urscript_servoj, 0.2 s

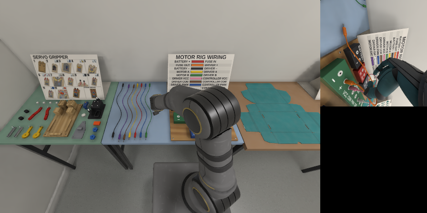R joints -30 20 -2 119 -74 56 76, 463 39 135, -6 -67 -74, 99 -13 4, 12, tips 14 22 91, 14 57 92, 5 36 62. Torso joints 557. Base. Head 0 52. Camera 14 159 703, 62 0 -79, 0 -100 0
servoj([-0.5242, 0.3527, -0.0263, 2.0803, -1.2892, 0.9739, 1.3234])
rq_move(217)
set_thumb([0.014, 0.022, 0.091])
set_index([0.014, 0.057, 0.092])
set_middle([0.005, 0.036, 0.062])
set_torso([0.557])
set_base([0.000, 0.000, 0.0000])
set_head([-0.0007, 0.9068])

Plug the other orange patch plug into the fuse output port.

servoj([-0.4339, 0.3887, 0.0101, 1.8182, -0.9402, 0.9641, 1.2173])
rq_move(216)
set_thumb([0.014, 0.021, 0.090])
set_base([0.000, 0.000, 0.0001])
